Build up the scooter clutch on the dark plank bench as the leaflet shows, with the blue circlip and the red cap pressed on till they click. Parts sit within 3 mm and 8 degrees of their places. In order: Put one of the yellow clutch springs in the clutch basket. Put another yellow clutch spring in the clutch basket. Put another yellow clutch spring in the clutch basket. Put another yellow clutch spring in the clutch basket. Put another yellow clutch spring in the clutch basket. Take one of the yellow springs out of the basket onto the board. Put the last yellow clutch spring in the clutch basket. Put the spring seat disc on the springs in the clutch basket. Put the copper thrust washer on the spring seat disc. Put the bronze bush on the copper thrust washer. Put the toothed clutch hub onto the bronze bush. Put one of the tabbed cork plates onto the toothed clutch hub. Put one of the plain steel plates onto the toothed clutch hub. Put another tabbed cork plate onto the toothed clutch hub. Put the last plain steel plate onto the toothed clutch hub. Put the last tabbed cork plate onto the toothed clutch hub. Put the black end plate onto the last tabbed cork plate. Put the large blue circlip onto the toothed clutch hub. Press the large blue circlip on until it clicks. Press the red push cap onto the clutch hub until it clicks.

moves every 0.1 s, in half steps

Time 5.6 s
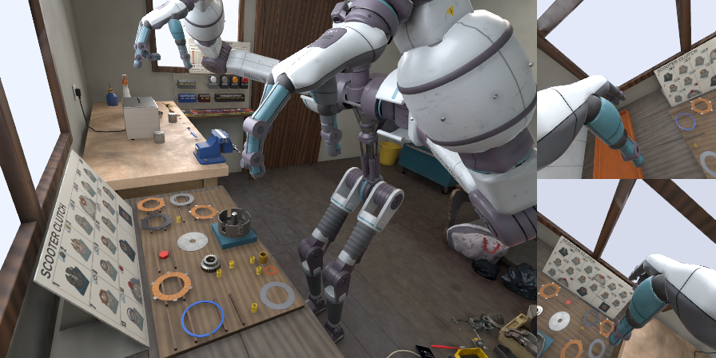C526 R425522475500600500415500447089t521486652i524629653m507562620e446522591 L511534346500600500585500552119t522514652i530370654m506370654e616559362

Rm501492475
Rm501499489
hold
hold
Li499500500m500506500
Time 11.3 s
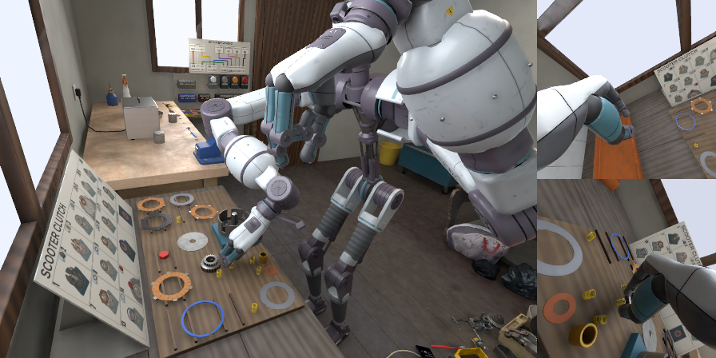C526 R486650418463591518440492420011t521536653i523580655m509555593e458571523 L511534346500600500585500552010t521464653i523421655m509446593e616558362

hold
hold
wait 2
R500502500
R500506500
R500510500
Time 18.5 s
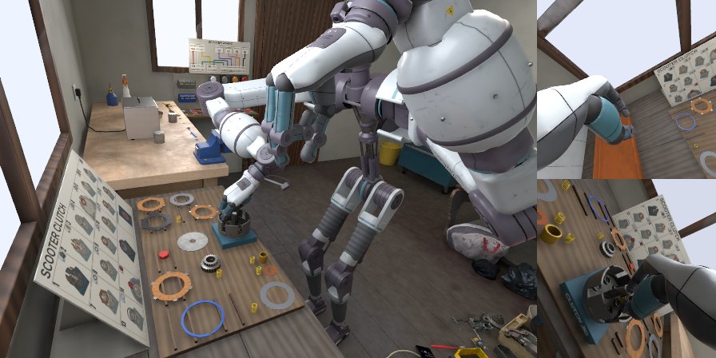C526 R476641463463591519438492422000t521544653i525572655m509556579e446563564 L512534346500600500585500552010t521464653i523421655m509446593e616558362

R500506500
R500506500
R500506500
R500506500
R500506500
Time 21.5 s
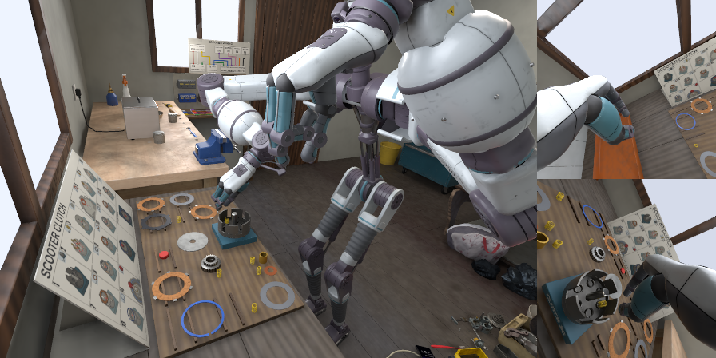C526 R472630463462591517443491419007t522538653i524577655m508554593e444554570 L512534346500600500585500552010t521464653i523421655m509446593e616558362

R438500521500464500500t500498500
R431506522499464498500i500501500
R429508520499462498500
R426510519499462498500
R426510519497462499500
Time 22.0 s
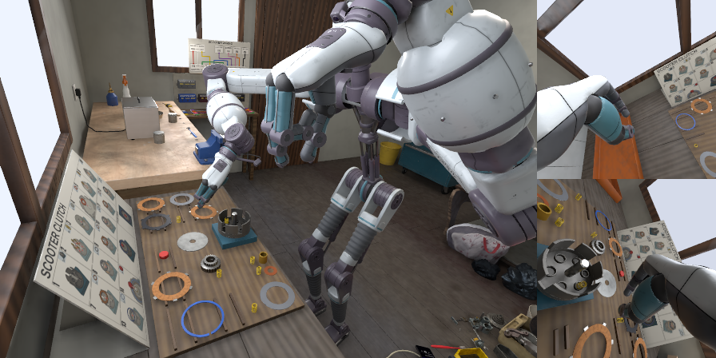C526 R453631468458591504474492404010t521536653i523579655m508554593e446547594 L512534346500600500585500552010t521464653i523421655m509446593e616558362

R426510519497462499500
R427510521499462498500
R429510520499462498500
R434510518499466498500
R440508516499472498500
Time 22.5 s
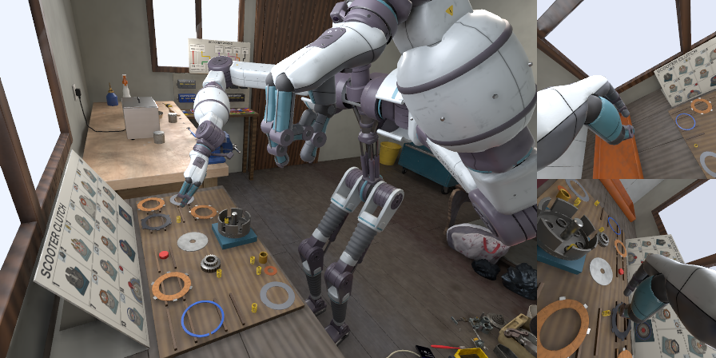C526 R435633472459591491505492400010t521536653i523579655m508554593e449539608 L511534347500600500585500552010t521464653i523421655m509446593e616558362

R455506511499478498500
R469502507499486498500
R484502504500492500500
hold
R500500500500500500500
hold
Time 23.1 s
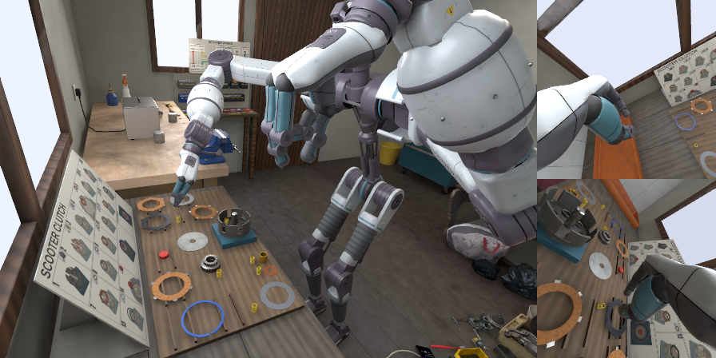C526 R430634473461591487514492401010t521536653i523579655m508554593e449533608 L512534346500600500585500552010t521464653i523421655m509446593e616558362

hold
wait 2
R501522502
R504546505
R503570507e498552494
R502576506e498554494
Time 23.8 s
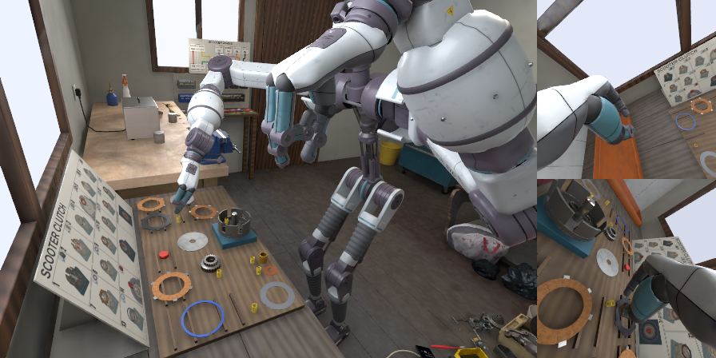C526 R430642474461591487514492401010t521536653i523579655m508554593e449539607 L512534346500600500585500552010t521464653i523421655m509446593e616558362

R501564502
R501546502
R500520500
hold
hold
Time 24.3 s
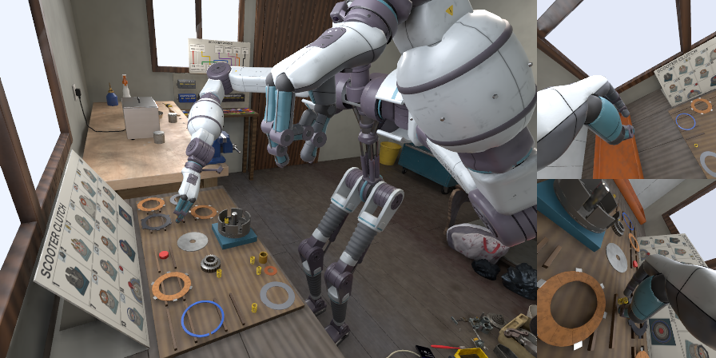C526 R431652474461591487514492401010t521536653i523579655m508554593e449546606 L512534347500600500585500552010t521464653i523421655m509446593e616559362

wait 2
R498502501
R498506501
R500510500
R500512500
R500512500
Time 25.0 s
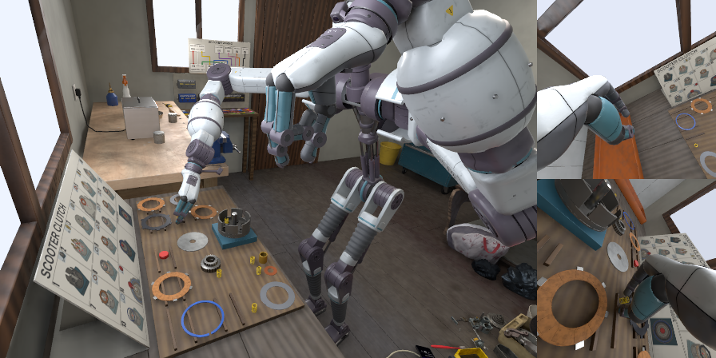C526 R430653474461591487514492401010t521537653i523579655m508554593e449547606 L512534346500600500585500552010t521464653i523421655m509446593e616559362

R501512502
R500500500
hold
hold
Rt502499500
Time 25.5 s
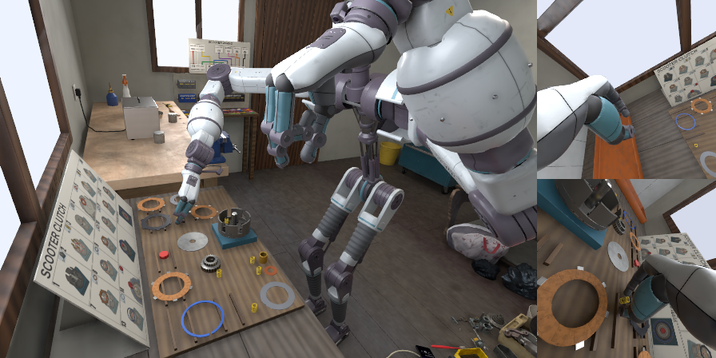C526 R430653474461591487514492401009t521537653i523579655m508554593e449547606 L511535346500600500585500552010t521464653i523421655m509446593e616559362

R501500502
hold
R501498502
R501494502
R501492502t500502500i500496500
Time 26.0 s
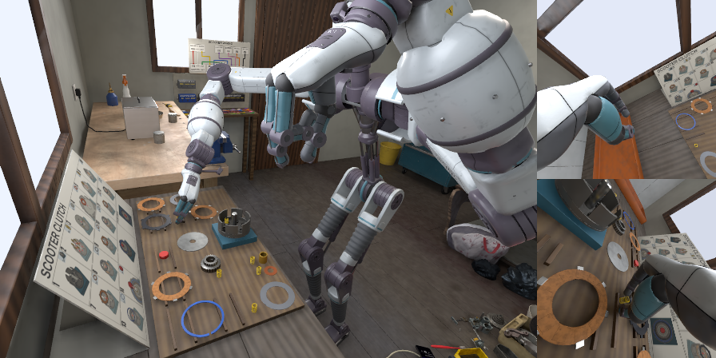C526 R430653474461591487514492401009t521537653i523579655m508554593e449547606 L511534346500600500585500552010t521464653i523421655m509446593e616559362

Rt500504500i501494500
hold
Rt500504500
Rt500499500
Rt500503499i500495499m500500499
